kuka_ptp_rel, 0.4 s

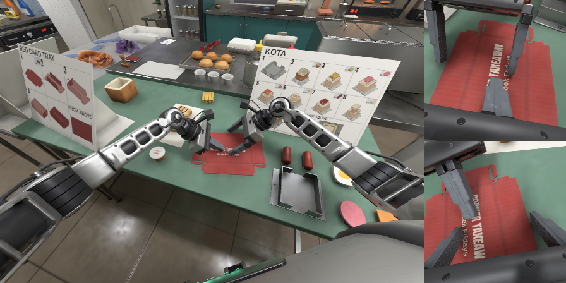R joints 25 42 -27 92 -98 71 -54, 474 -189 17, 19 65 -74, 95 -30 -2, 110. L joints 55 5 -69 64 -88 60 -69, 449 -139 17, -16 -71 -68, -95 31 -10, 0. Torso joints 473. Base. Head -15 49. Camera 113 -19 463, 63 -17 -76, -25 -97 0

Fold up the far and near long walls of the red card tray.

R: PTP_REL {A1 -0.12, A2 1.00, A3 0.06, A4 2.32, A5 0.20, A6 0.79, A7 2.09}
L: PTP_REL {A1 -0.03, A2 0.14, A3 -0.01, A4 0.28, A5 -0.06, A6 -0.04, A7 0.13}
